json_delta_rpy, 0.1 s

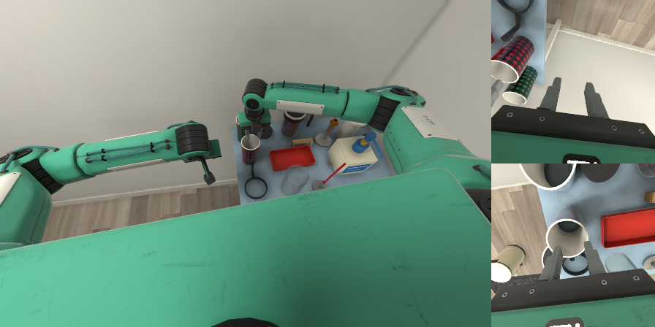R 553 -129 185, 0 -1 -100, 0 -100 1, 36. L 460 62 235, 34 0 -94, 0 100 0, 38. Base. Camera 119 -11 801, 45 -9 -89, -19 -98 0

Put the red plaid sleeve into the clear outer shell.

{"right": {"position": {"x": 0.1, "y": 1.5, "z": -0.2}}}
